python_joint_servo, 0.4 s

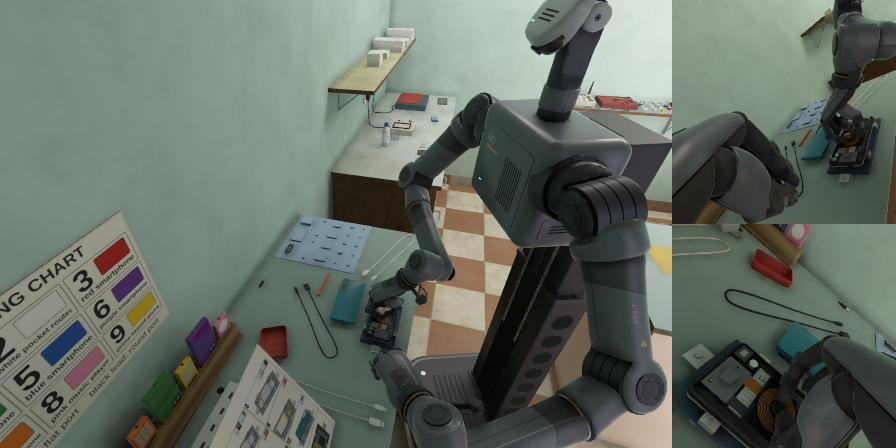R joints 30 26 -90 104 -5 -87 113, 378 26 844, -2 5 -100, 97 -25 -3, 1, tips 17 34 108, 25 57 109, 6 45 63, -14 43 56. L joints -12 35 12 90 -81 84 93, 408 284 981, 7 -43 -90, -34 84 -43, 0, tips 16 -41 123, 24 -52 125, 6 -51 124, -13 -52 121. Torso joints 796. Base. Camera 530 687 1687, -3 -80 -60, -100 6 -3
right.servo_j([0.525, 0.459, -1.569, 1.821, -0.083, -1.520, 1.964])
right.gripper.move(0.001)
right.move_thumb(0.017, 0.034, 0.108)
right.move_index(0.025, 0.057, 0.109)
right.move_middle(0.006, 0.045, 0.063)
right.move_ring(-0.014, 0.043, 0.056)
left.servo_j([-0.207, 0.603, 0.206, 1.571, -1.412, 1.473, 1.627])
left.gripper.move(0.000)
left.move_thumb(0.016, -0.041, 0.123)
left.move_index(0.024, -0.052, 0.125)
left.move_middle(0.006, -0.051, 0.124)
left.move_ring(-0.013, -0.052, 0.121)
torso.move(0.796)
base.move(0.000, 0.000, 0.000)

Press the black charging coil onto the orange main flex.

right.servo_j([0.515, 0.450, -1.580, 1.775, -0.105, -1.480, 1.983])
right.move_thumb(0.019, 0.041, 0.104)
right.move_index(0.025, 0.051, 0.106)
right.move_ring(-0.013, 0.043, 0.057)
left.servo_j([-0.202, 0.604, 0.204, 1.564, -1.412, 1.474, 1.627])
left.move_thumb(0.016, -0.043, 0.122)
left.move_index(0.024, -0.050, 0.124)
left.move_middle(0.006, -0.050, 0.124)
